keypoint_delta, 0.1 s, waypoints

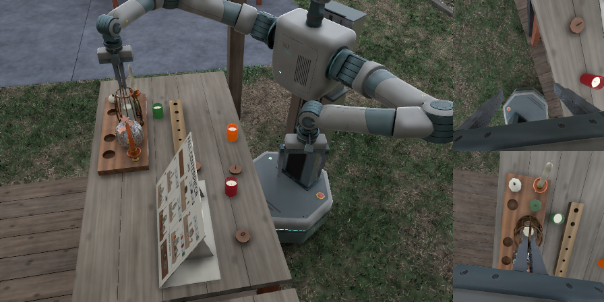R -424 832 1248, 0 100 0, 98 0 18, 5. L 270 916 836, 1 100 0, -100 1 -1, 128. Base. Camera 1065, 1 70 72, 100 -2 0

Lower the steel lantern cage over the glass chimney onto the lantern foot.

R501502500481500496517500504 L503500500497499500497502502 B500500500
